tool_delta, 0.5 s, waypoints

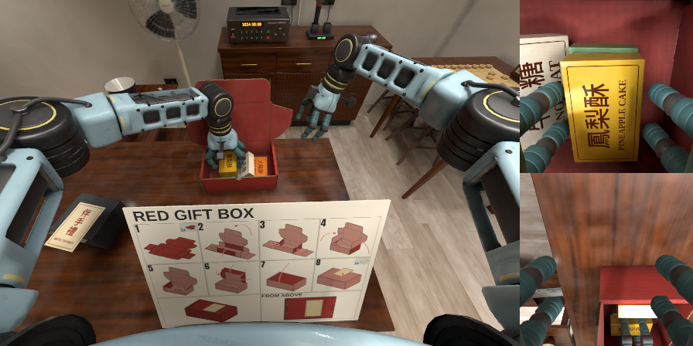R 146 409 490, -31 95 -2, 6 0 -100, 74, tips 18 -45 131, 19 45 131, -19 45 131, -19 -45 131. L -106 494 420, 0 100 0, -100 0 -6, 62, tips 19 39 131, 19 -39 131, -19 -39 131, -19 39 131. Base. Head 0 53. Camera 544, 0 80 60, 100 0 0

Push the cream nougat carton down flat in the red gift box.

R500500500500500500501t500500500i500500500m500500500r500500500 L502460445500500499501t500501500i500500501m500501500r500500500 B500500500 E500500
